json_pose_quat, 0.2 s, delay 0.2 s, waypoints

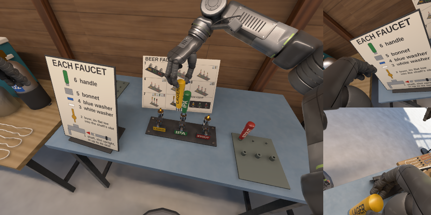R 446 -141 343, -13 -1 -99, -28 96 3, 24, tips 15 27 124, 24 67 125, 6 67 125, -10 43 56, -22 42 51. L 342 270 423, 0 0 -100, -100 0 0, 96, tips 15 12 123, 21 -106 124, 4 -106 125, -13 -107 122, -28 -104 102. Base. Head -9 45. Camera 72 -13 618, 69 -11 -71, -16 -99 0
{"right": {"position": [0.446, -0.141, 0.343], "rotation": [0.064, 0.144, -0.987, -0.006], "gripper": 0.024, "thumb": [0.015, 0.027, 0.124], "index": [0.024, 0.067, 0.125], "middle": [0.006, 0.067, 0.125], "ring": [-0.010, 0.043, 0.056], "little": [-0.022, 0.042, 0.051]}, "left": {"position": [0.342, 0.270, 0.423], "rotation": [0.001, 0.708, -0.707, 0.001], "gripper": 0.096, "thumb": [0.015, 0.012, 0.123], "index": [0.021, -0.106, 0.124], "middle": [0.004, -0.106, 0.125], "ring": [-0.013, -0.107, 0.122], "little": [-0.028, -0.104, 0.102]}, "base": [0.000, 0.000, 0.000], "head": [-0.163, 0.794]}

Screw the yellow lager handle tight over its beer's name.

{"right": {"position": [0.518, -0.087, 0.303], "rotation": [0.010, 0.258, -0.966, -0.003], "gripper": 0.009, "thumb": [0.017, 0.046, 0.118], "index": [0.022, 0.056, 0.122], "middle": [0.006, 0.059, 0.122], "ring": [-0.010, 0.043, 0.055], "little": [-0.021, 0.041, 0.051]}, "left": {"rotation": [0.001, 0.707, -0.707, 0.000]}, "base": [0.000, 0.000, 0.001], "head": [-0.174, 0.793]}
